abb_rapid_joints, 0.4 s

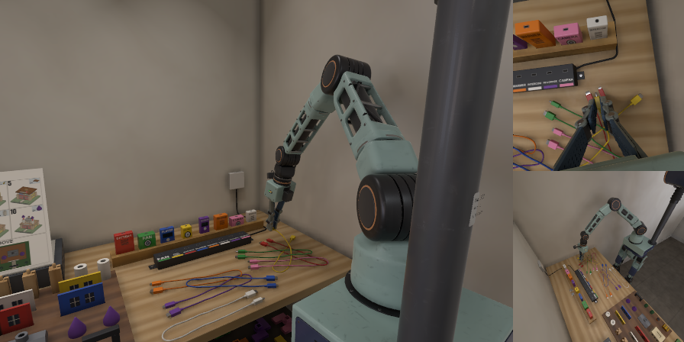R joints 35 47 16 92 -10 30 -22, 602 -212 82, 26 2 -97, 8 -100 0, 10. Torso joints 434. Camera -192 448 518, 78 -58 -22, -59 -80 0
MoveAbsJ [35.0,46.9,16.5,91.5,-9.7,29.7,-21.8], vmax, fine, tool0;
g_MoveTo 9.9;
Set_torso [434.1];

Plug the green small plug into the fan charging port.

MoveAbsJ [41.4,49.0,28.9,94.8,-15.7,32.8,-47.1], vmax, fine, tool0;
g_MoveTo 0.0;
